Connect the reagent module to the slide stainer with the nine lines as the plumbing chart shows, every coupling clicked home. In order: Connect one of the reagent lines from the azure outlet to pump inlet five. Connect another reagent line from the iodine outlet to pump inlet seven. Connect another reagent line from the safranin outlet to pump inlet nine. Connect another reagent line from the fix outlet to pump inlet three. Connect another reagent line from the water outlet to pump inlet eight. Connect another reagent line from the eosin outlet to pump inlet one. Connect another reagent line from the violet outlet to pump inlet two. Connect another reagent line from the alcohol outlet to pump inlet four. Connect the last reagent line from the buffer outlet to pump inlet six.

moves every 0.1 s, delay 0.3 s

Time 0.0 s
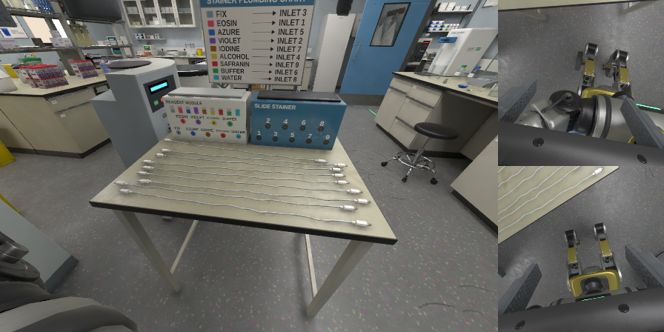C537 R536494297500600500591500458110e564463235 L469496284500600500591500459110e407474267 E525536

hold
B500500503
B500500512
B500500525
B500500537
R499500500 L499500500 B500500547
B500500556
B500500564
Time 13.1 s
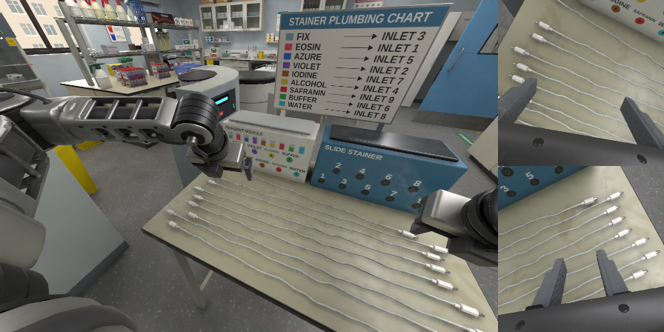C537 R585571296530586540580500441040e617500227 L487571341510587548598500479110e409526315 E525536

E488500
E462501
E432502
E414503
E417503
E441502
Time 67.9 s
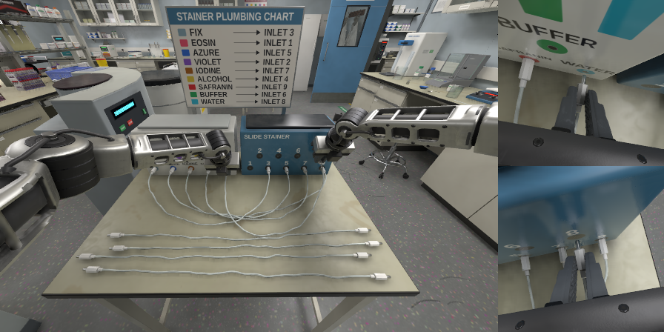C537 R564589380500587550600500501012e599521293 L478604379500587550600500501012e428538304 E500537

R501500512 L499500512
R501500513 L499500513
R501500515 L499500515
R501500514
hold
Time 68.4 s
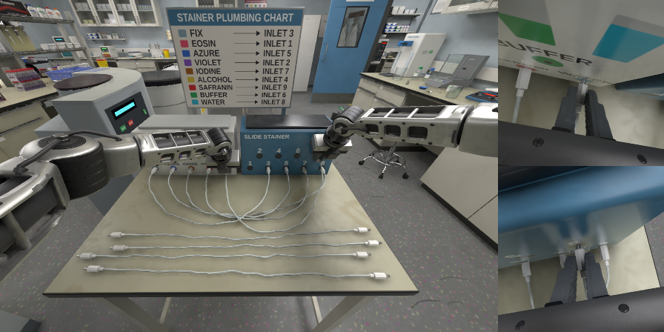C537 R564590384500587549600500502012e596522296 L478604383500587549600500501012e431539305 E500537

hold
hold
R501500504 L500500504
R501500499 L500500499
R501500498 L500500498
hold
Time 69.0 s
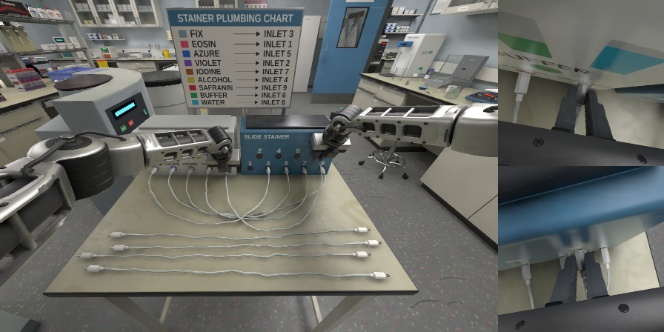C537 R564590385500588548600500501012e595523297 L478604384499588548600500501012e433540306 E500537

hold
R501499499500500500511 L500499499500500500511
hold
hold
hold
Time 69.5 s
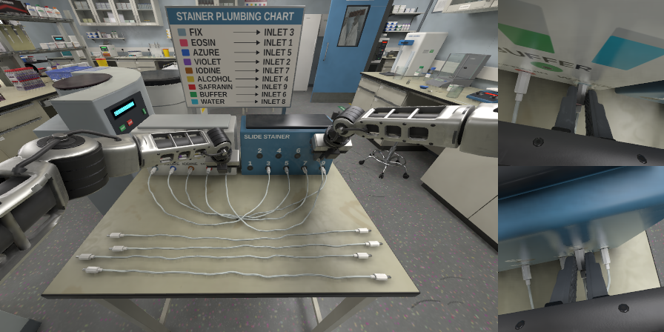C537 R564590384499586550600500502017e597522295 L478604383500587550600500501013e431539304 E500537

R500499499 L499499499
R500491495500501500500 L499490495500499500500
R500484490500503500500 L499481490500497500500
R501482485500509500500 L495474483500491500500
R503485480499515500500 L489472478500485500500
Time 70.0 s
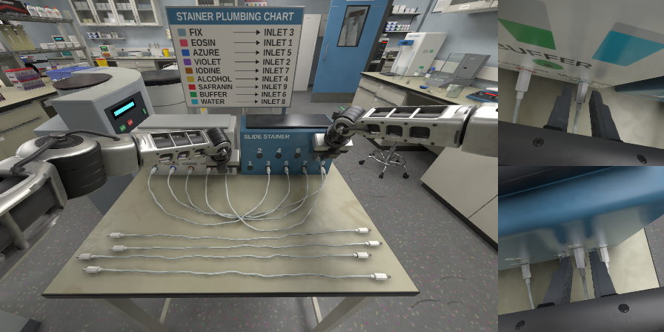C537 R564589383499587550600500501023e597522294 L478603382500587550600500502023e430539304 E500537

R504490477500518500500 L482475475500482500500
R505495475500518499500 L477480473500481500500
R505499474500518500500 L473486472499480500500
R506501474500518500500 L471490472499480500500
R506503474499518500500 L469494473499481500500
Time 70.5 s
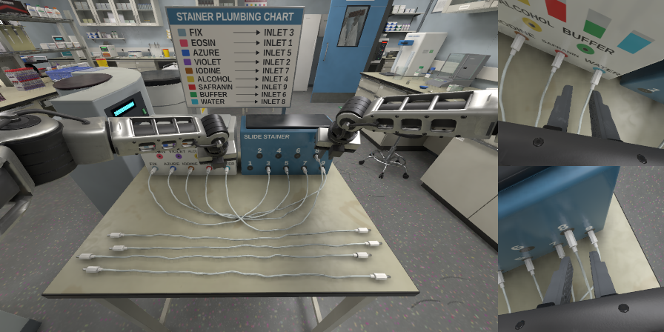C537 R566582373511586549598500478023e601515291 L472590371488586549597499524023e423531303 E500537

R506503474499519500500e501493497 L468496473500481500500
R506504474500519500500 L467498473500481500500
R506506475500518500500 L467500474499481501500
R507507475499518500500 L467503474499480501500
R507508475499518500500 L467504474499480500500
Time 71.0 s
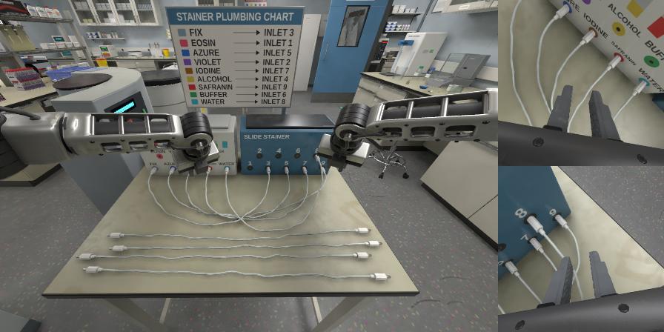C537 R569583359527587542584499446023e603512288 L456586356472586542582499557023e411527298 E500537

R506509475500518500500 L466505474499481500500
R506509476500518500500 L467506475500481500500
R507510477500518500500 L467508476500481500500
R507511477500518500500 L467509476499481500500
R506512477499518500500 L468510476499481500500
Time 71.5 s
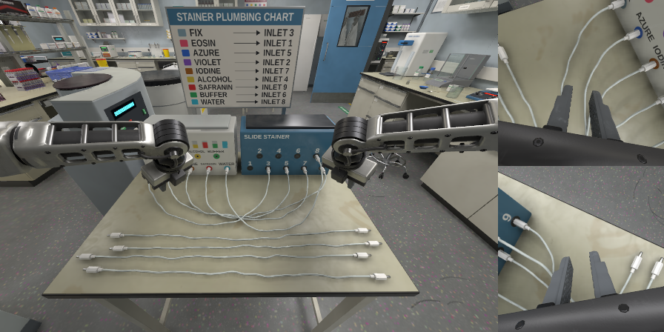C537 R573587345540587531561500421023e604512287 L438587342459587529556499583023e401527291 E500537

R506513477499518500500 L468511476500481501500
R507515479500518500500e504514500 L469514477500481501500e484503484
R508516480500519500500e506516499 L470516477500482500500
R508518481500518500500e502513501 L474518479500483500500
R507518484500517500500 L477520482499485500500
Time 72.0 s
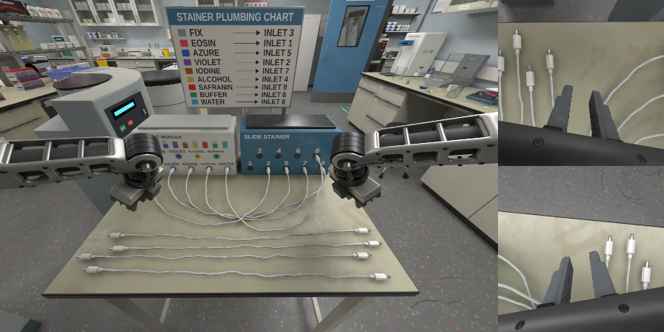C537 R577593333548587515531499405023e605515287 L420593329451586512523500597023e391530282 E500537

R506517488500512500500 L484518487500491500500
R505514492500505500500 L491514492500497500500
R502508495500501500500 L496508496
R501503498
hold
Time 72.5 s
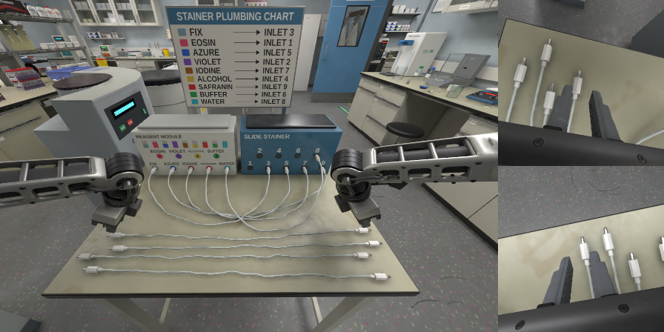C537 R580602324550587501503500400023e606522287 L409602319450587500498499600023e384533274 E500537

R500500500
R500501500 L500501500
R503506501 L498506500
R507511501 L495511500500501500500
R507515501 L494515500
R505516500 L496516500
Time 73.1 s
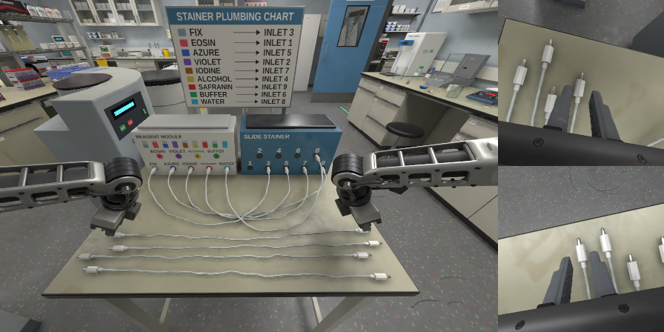C537 R581604323550587501503500400023e607523287 L408604319450587500499500600023e384534273 E500537

R502514500 L498514500
R501510500 L499510500
R500506500e502506499
L500501500
R501500500
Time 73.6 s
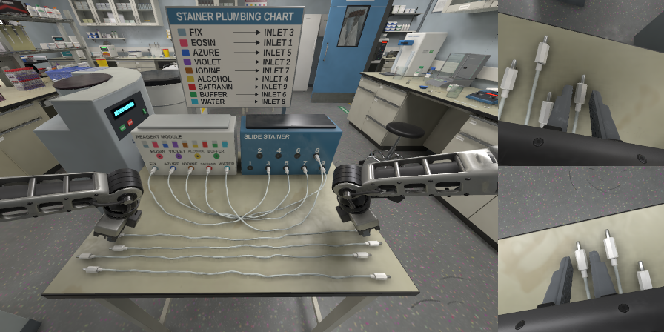C537 R584612324550587501503500400023e607527287 L405612318450587500499500600023e384536273 E500537

R500499500500501500477 L500500500500500500477
hold
hold
hold
hold
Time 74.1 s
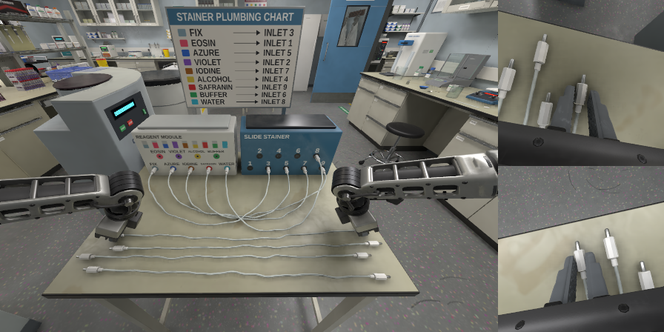C537 R584613324550587501502500400013e607528287 L405613318450587500499500600013e384537273 E500537

hold
R499492506 L501493505500502500500
R497482512500498500500 L501485510500504500500
R492474516500493500500 L502480513500509500500
R486470519500487500500 L502479514500514500500
R480469521500483500500 L502478514500516500500
R475472521500482500500 L502479514500517500500
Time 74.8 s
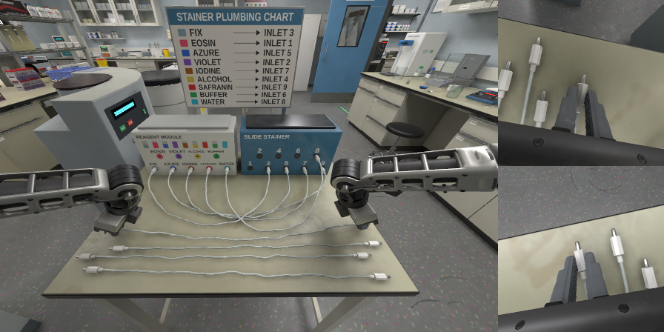C537 R583608327550587502504500400012e607527288 L406608321450587502504500600012e384536274 E500537

R471475519500482500500 L503479515500517500500
R468478518500482500500 L503479516500517500500
R465481517500482500500 L503480516500517500500
R464484517500482500500 L504481516500517500500
R462487516500482500500e478490511 L504481517500517500500
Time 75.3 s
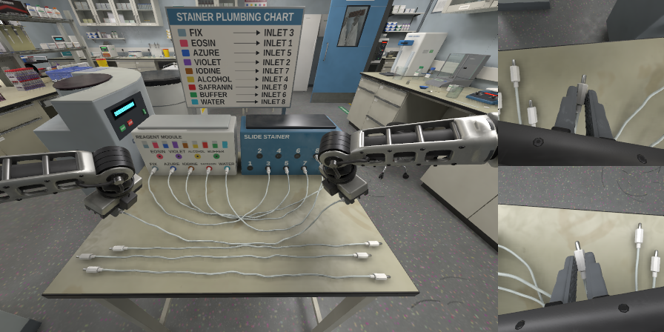C537 R570592338547587518536500407012e602520291 L407596329453587517535500594012e383531271 E500537

R461490516500482501500 L504482517500517500500
R461493515500482501500 L505483519500517500500
R460495515501482500500 L506484520500517500500
R460498515501482500500 L506486521500517500500e502492502
R460500515500482500500 L506489522501517500500
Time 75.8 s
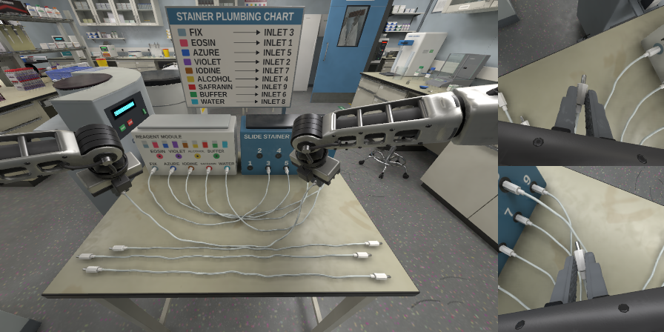C537 R549584347538587532565499424012e590514297 L409586338461587531563500578012e382528269 E500537

R460502516500482500500 L506493523501517500500
R460504517500482501500 L506496524500517500500
R461508518500482501500 L506499525500517500500
R463511518500482500500 L506503525500517500500
R466514520501482500500 L504506524500517500500
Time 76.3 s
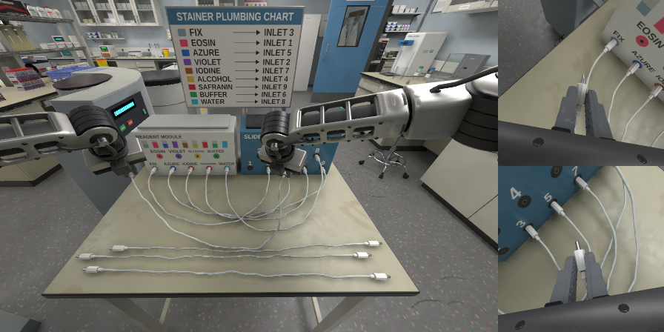C537 R527584355525587543587499451012e577515302 L413580351473587542585500553012e382525271 E500537

R468517521501482501500 L503508523501517500500
R472522523500482501500 L503510523501517500500
R477524524500483500500 L503512523500517500500
R485524523501486500500 L502512522500516500500
R491522520501491500500 L501512520500513500500
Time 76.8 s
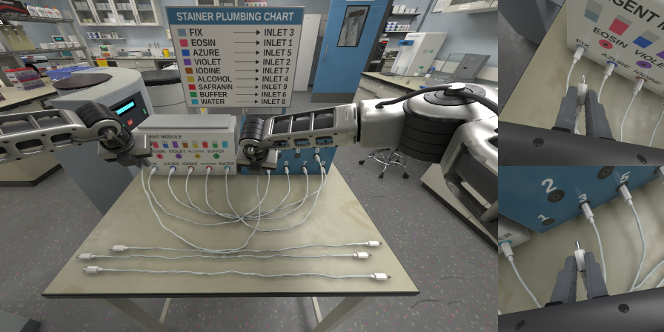C537 R508592366509587549598500483012e565522306 L415583364488587549597500524012e385526275 E500537

R496518515500496500500 L500510516500508500500
R499513510 L500508512
R500506505 L500504506
hold
R501500500
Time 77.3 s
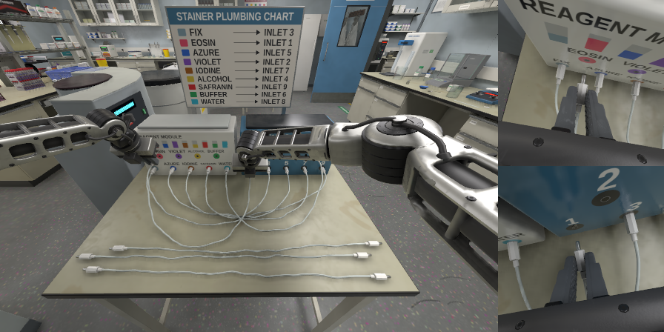C537 R501603376500587549600499501012e556533307 L415589375500587550600500501012e389530280 E500537

hold
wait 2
R501500505500499501500 L500501505
R501500509501499501500 L499501509
R501500510 L500501510
R500500508 L500500509
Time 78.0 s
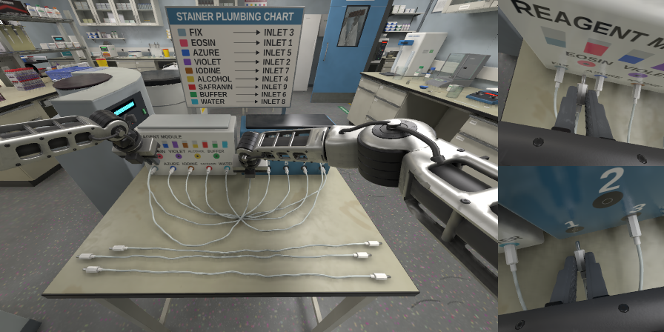C537 R501604377500587550600499501012e555534307 L416589376500587550600500501012e390530282 E500537

R499500508 L500500508
R499500508 L500500508
R500500510 L499500510
R501500512 L500500512
R501500512 L500500513
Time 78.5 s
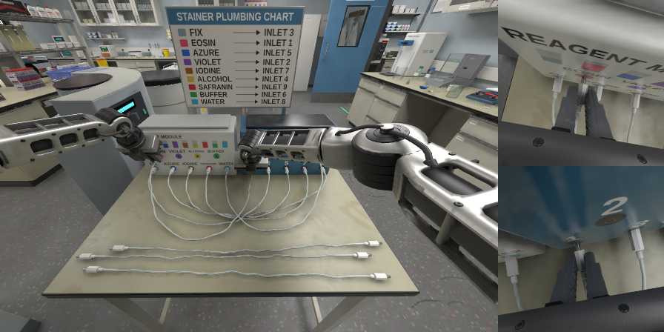C537 R501604381499587550600501502012e553536307 L415590380500587550600500501012e394531285 E500537

R501500514 L500501514
L500501513
hold
R501500510
hold
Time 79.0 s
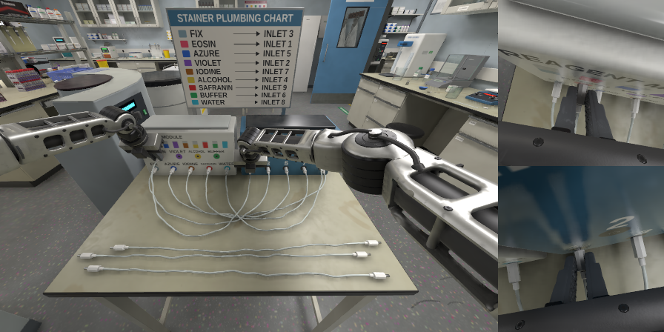C537 R501604385499587549600500502012e549538307 L415590383500588548600500501012e397532289 E500537

hold
R501500504 L500500504
R501500499 L500500499
R501500498 L500500498
hold
hold
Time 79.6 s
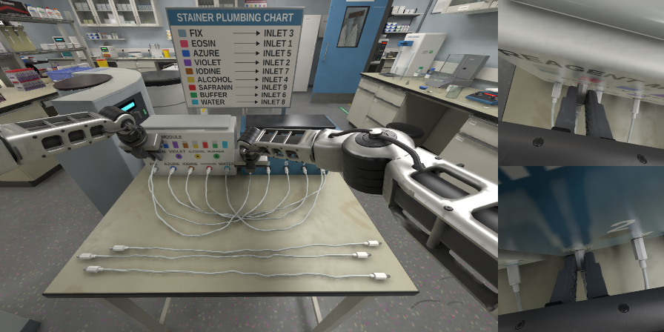C537 R501604384499587550600500502012e550537307 L415590383500587549600500501012e396532288 E500537

R501500499500500500511 L500500499500499500511
hold
L500499499500500500500
hold
R500498499 L500499499
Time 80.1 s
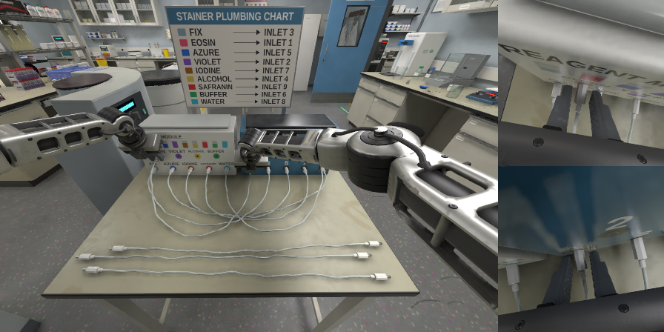C537 R501604383498586550600501502023e551537307 L415590382499587550600500502023e395532286 E500537

R500490495500501500500 L500491495500499500500
R501480489500503500500 L500483490500497500500e493489493
R507473481499510500500 L501481482500491500500e491486491
R514471475499516500500 L501485476500485500500e490487489
R523475472500518499500 L502491472500482500500
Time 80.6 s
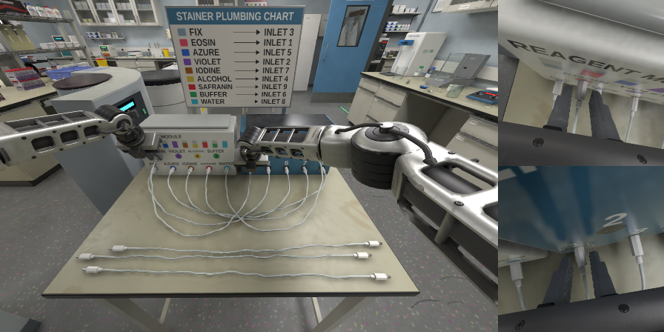C537 R501601382499586550600501501023e553535307 L415587380499587550600500503023e394531285 E500537

R529481470500519499500 L502495470500481500500
R533487469499520500500 L502499470500481500500
R535490469499520500500e524483494 L502501470500481500500
R536494470500520500500e523484493 L502503470499481500500
R536497470500520500500e523490493 L502504469499481500500
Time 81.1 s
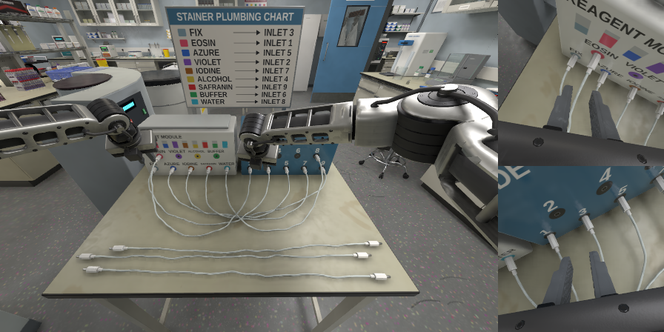C537 R512588367514586548596500471023e563522306 L416581366484586548595500532023e389525279 E500537

R537499471499519500500 L501505470500481500500
R538500471499519500500 L501505470500481500500
R538502471499520500500 L502506470499482500500
R538504472499520499500 L502508470499482500500
R538505472499520499500 L501509471500481499500
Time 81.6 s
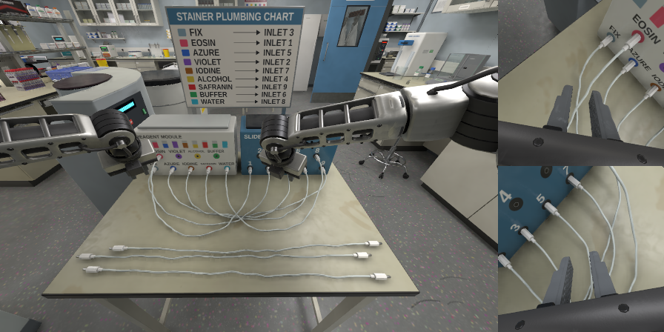C537 R532586351530586540579501439023e577516303 L417583350468586539577500563023e386524276 E500537

R538506472500520500500 L500509471500481500500
R538508472500519500500 L501509471500481500500
R538509473499519500500 L501511471499481500500
R537510473499519500500 L500512472499481500500
R536512473499519499500e523504484 L500513472500482500500e500503502
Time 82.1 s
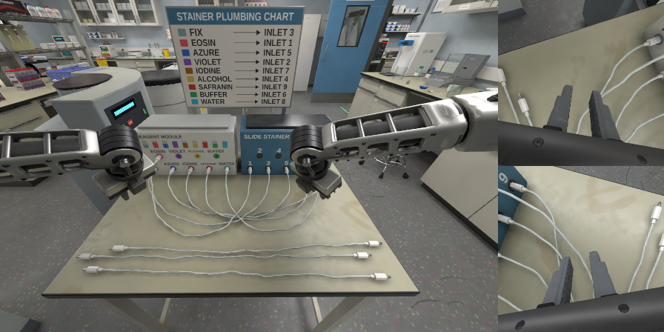C537 R553588336542587527552501414023e591515297 L418587333457586526551500586023e386526276 E500537

R536515474500519499500e522506484 L499515473500482500500
R534517475500519500500e522509483 L498516474500481500500
R530519477500517500500 L497518476500481500500
R524519481500514500500 L497519479500483500500
R517517486499508500500 L496518484499489500500
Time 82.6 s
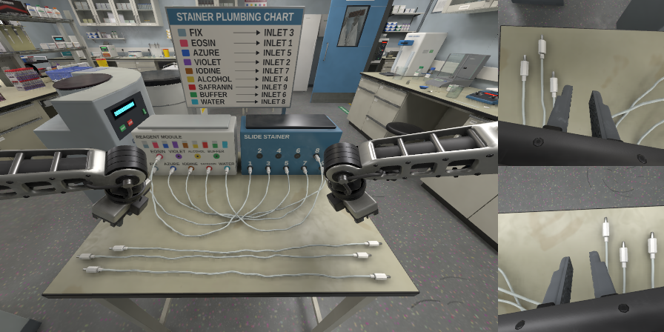C537 R573595322549587510518501402023e605519288 L418595318451586509518500598023e386529276 E500537

R510514491 L496515490499495500500
R504508496 L498509495
hold
hold
hold
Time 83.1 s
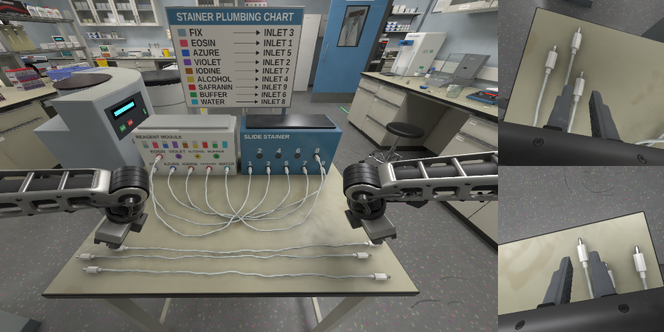C537 R583604313550587500501500400023e612524282 L416604309450586498496500600023e385533275 E500537

hold
R503505500 L497505501501502499496
R506512500501499500500 L494510501501503499500
R506516500 L494513500500503500500
R505516500e503513498 L495514500500502500500
R503513500e503514498 L497512500
R501509500 L499508500500501500500
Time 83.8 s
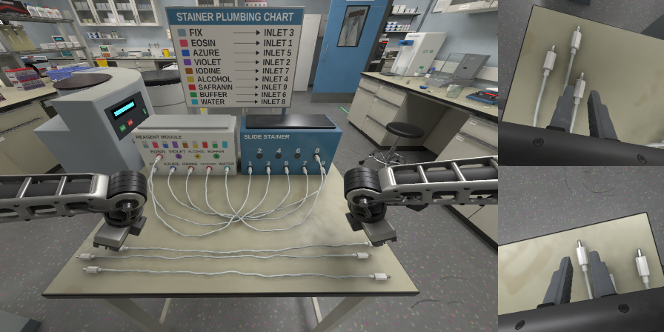C537 R584606314550587501502500400023e613525282 L415606309451587500499500600019e384534274 E500537

R500505500 L500504502
L500502503
L500500503
L501500502
L501502501
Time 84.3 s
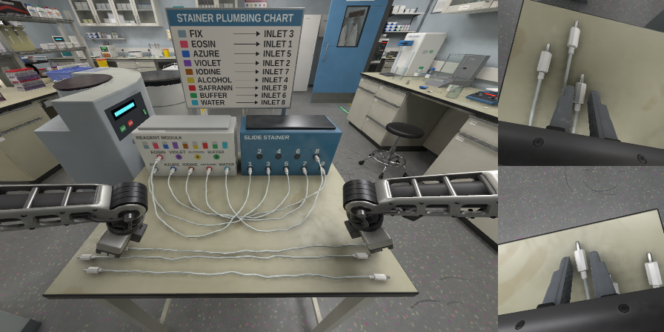C537 R586613314550587502502501400023e613531281 L413612310450587501501500600019e384536274 E500537

L500504500
L500503500
hold
hold
R500500500500500500477 L500500500500500500481
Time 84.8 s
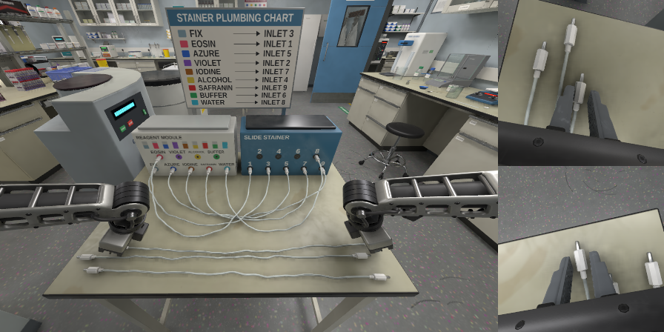C537 R586613314550587502502501400023e613531281 L414613310450587501501500600019e385537274 E500537

hold
hold
hold
hold
hold
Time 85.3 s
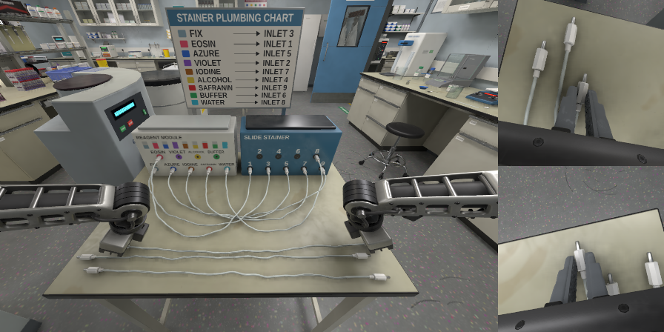C537 R586613314550587502502501400012e613531281 L414613310450587501501500600012e385537275 E500537

R499492505 L500492505
R497482512500498500500 L501484511500502500500
R493474517500493500500 L502479515500509500500
R488471520500487499500 L503477516500515500500
R483471522500483499500 L504476516500516500500
R479472522500482500500 L505476517500517500500
R476474522500482500500 L505477518500517500500
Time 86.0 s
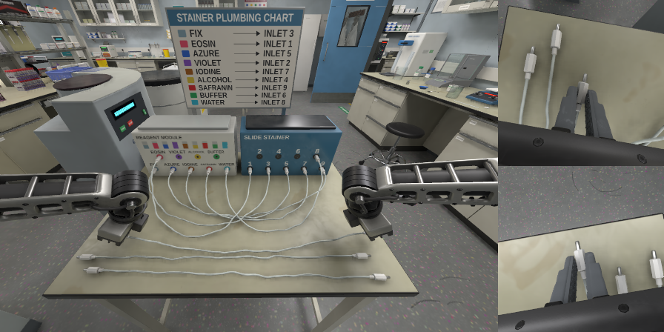C537 R583605319550587506510501400012e613528282 L414606315451587505511500599012e385535275 E500537

R473477521500482500500 L505479519500517500500
R471480520500482500500e484486511 L507480520500517500500
R469482520500482500500 L508480521501517500500
R468484520500482500500 L508481521501517500500e502490501
R466487520500482501500 L509482521500517500500
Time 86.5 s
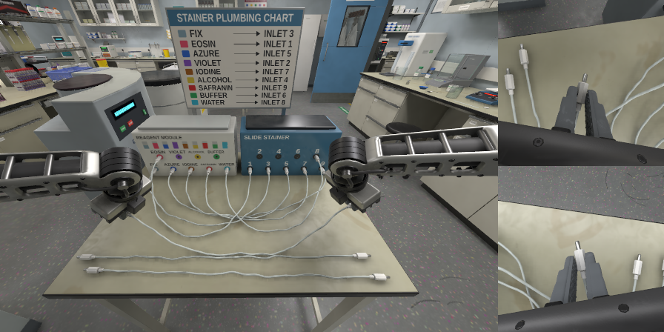C537 R570590331545586522543500409012e607521287 L417593325455587521542500591012e384529274 E500537

R465489520500482500500 L510485522500517500500
R465491519500482500500 L511487524500517500500
R465492519500482500500 L511489525500517500500
R465494520500482501500 L512491525500517500500
R464496521501482501500 L512494526501517500500
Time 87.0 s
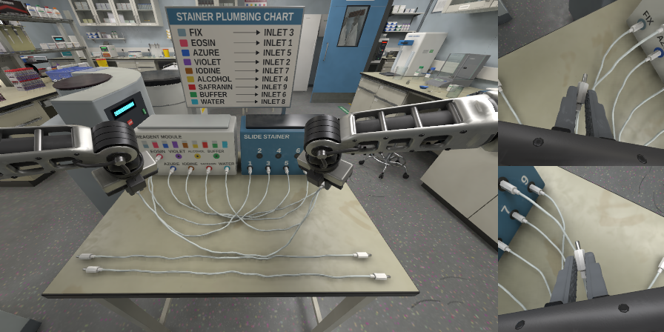C537 R552582342536586535571500429012e597515293 L422583337464587534568500573012e385524275 E500537

R464498521501482500500 L511497527501517500500
R465500521500482500500 L511500527500517500500
R466502522500482500500 L510502527500518499500
R467504524500482500500 L509505527500518500500
R468506525500482501500 L508508526500517500500
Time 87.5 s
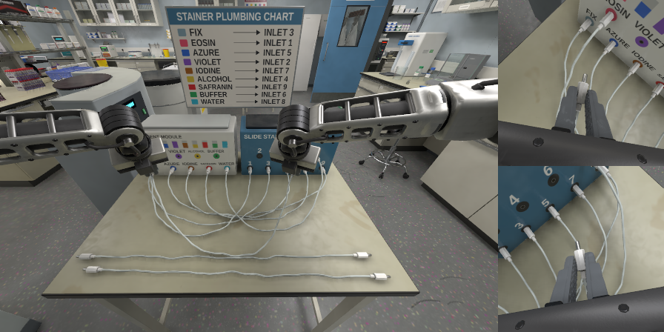C537 R532580353522586545590500457012e586514299 L428580352477587544588500547012e388523278 E500537

R471510527501482501500 L506510526500517500500
R475513528501483500500 L505512526501517500500
R482514527500487500500 L504513524501515500500
R488514525500491501500 L503513522500512500500
R494512519501495501500 L501510518500507500500
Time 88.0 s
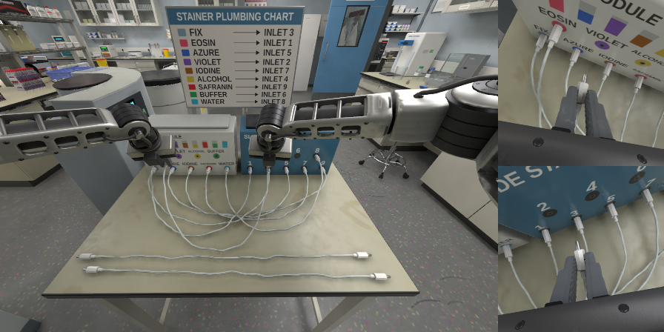C537 R515583366505587550599500490012e575519304 L432584366492587549599500516012e392525283 E500537

R498508513 L501508512e508501507
R500504507 L500504505
hold
L499499500
hold
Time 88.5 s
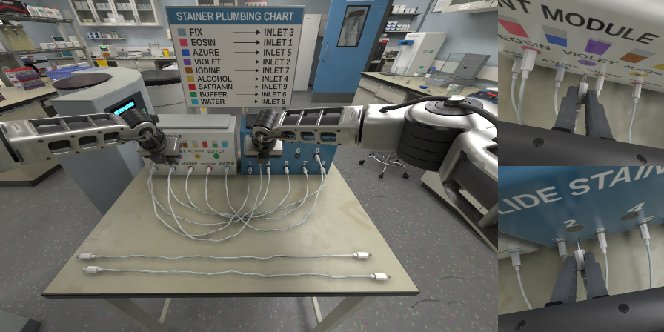C537 R510589377499586550600501502012e567526306 L434590376500587549600500501012e397528288 E500537

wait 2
R501500504499500499500 L500500505
R501500509 L500500510
R500500510 L501501510
R499500509 L500500508
R500499508 L500500508
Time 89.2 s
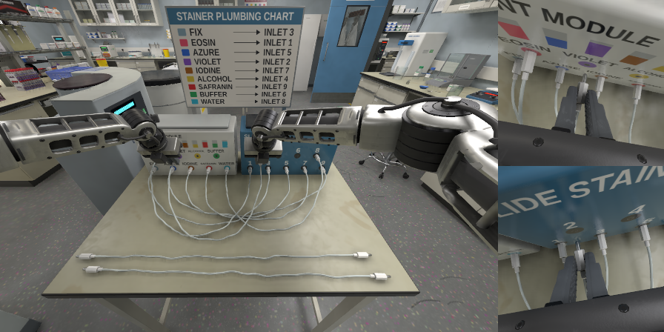C537 R511589378499586550600500501012e566526307 L433589377500587550600500501012e397528289 E500537

R500500508 L500500509501500500500
R501500510 L500500511
R501500512 L500500512
R501500513 L500500514
R501500515 L500500516
